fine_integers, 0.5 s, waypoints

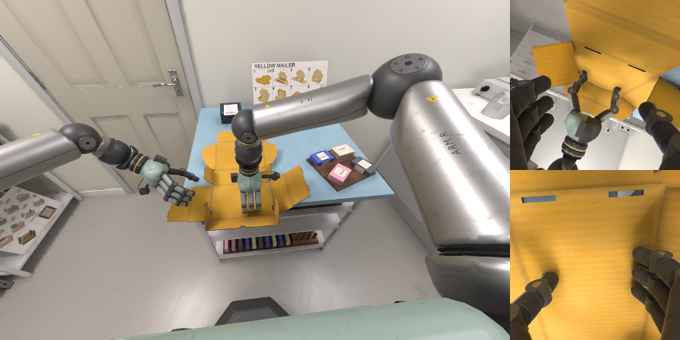R 487 -25 20, -1 0 -100, -100 0 1, 80, tips 0 -49 145, 23 47 146, 0 48 146, -23 48 147. L 497 169 94, -20 -80 -56, 95 -1 -32, 93, tips 0 58 146, 23 -54 147, 0 -53 147, -23 -54 147. Base. Head -6 47. Camera 130 -6 550, 68 -7 -73, -10 -99 0
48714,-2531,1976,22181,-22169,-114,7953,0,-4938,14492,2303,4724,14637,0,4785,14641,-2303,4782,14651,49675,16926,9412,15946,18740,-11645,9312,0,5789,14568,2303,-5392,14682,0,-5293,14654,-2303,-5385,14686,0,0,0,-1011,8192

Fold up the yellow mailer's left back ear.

48636,-2650,518,22147,-22209,28,6470,0,-4792,14512,2303,4970,14707,0,4387,14673,-2303,4477,14752,53411,17727,8145,17502,19640,-10477,8966,0,5599,14500,2303,-5340,14682,0,-5193,14656,-2303,-5331,14685,-13,3,-3,-1014,8193
